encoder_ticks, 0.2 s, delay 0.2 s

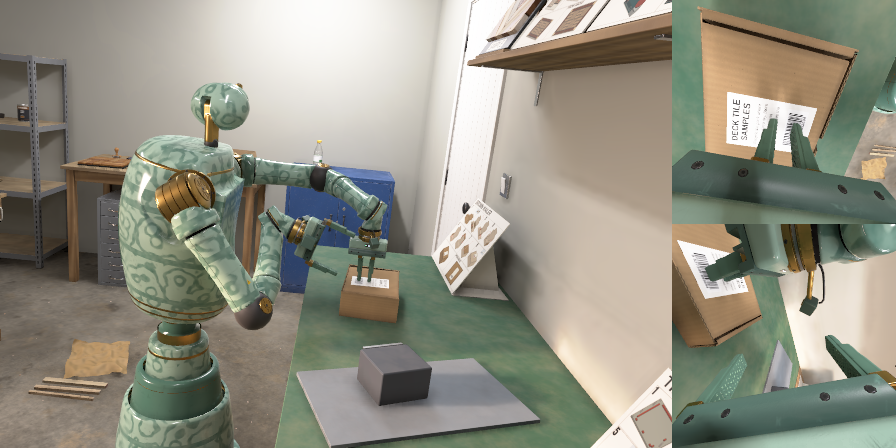R joints 41 9 -66 131 17 -139 17, 457 -46 194, 94 -11 -31, 31 -3 95, 110. L joints 97 17 -98 79 121 -98 -5, 536 71 89, 0 0 -100, -99 12 0, 19. Torso joints 320. Base. Camera 408 -1460 632, 2 97 -24, 100 1 10
2516,2145,1302,3534,2241,470,2240,110,3151,2245,927,2946,3422,937,1987,19,320,0,0,2048

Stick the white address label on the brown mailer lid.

2517,2147,1303,3535,2242,472,2240,110,3228,2364,935,3083,3494,883,2022,92,320,0,0,2048
